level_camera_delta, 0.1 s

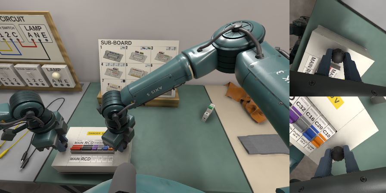R -79 453 229, 0 100 0, 46 0 89, 25. L -298 451 230, 0 100 1, -24 -1 97, 25. Base. Head -7 43. Camera 540, 0 68 73, 100 0 0

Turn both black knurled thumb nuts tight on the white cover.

R500499499500557500475 L498501500499557500475 B500500500 E500500
